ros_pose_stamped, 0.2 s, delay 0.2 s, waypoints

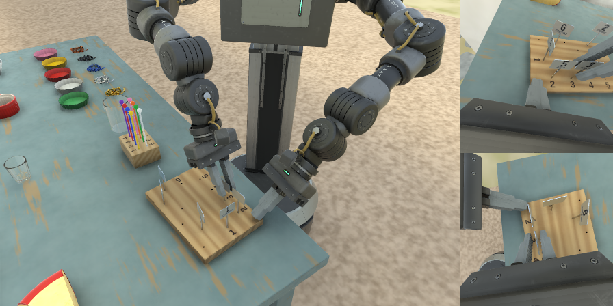R 713 -42 67, 28 34 -90, 78 -63 0, 17. L 744 37 35, 48 -57 -66, -77 -64 0, 0. Camera 1225 70 581, -77 -15 -62, -19 98 -1
right_pose: {position: {x: 0.7126, y: -0.0417, z: 0.0667}, orientation: {x: -0.879, y: -0.421, z: -0.203, w: 0.098}}
right_gripper: {position: 0.0175}
left_pose: {position: {x: 0.7441, y: 0.0365, z: 0.0354}, orientation: {x: 0.827, y: -0.385, z: 0.372, w: 0.173}}
left_gripper: {position: 0.0000}

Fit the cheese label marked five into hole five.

right_pose: {position: {x: 0.7360, y: -0.0124, z: 0.0662}, orientation: {x: -0.878, y: -0.422, z: -0.202, w: 0.097}}
left_pose: {position: {x: 0.7440, y: 0.0377, z: 0.0315}, orientation: {x: 0.829, y: -0.384, z: 0.370, w: 0.170}}
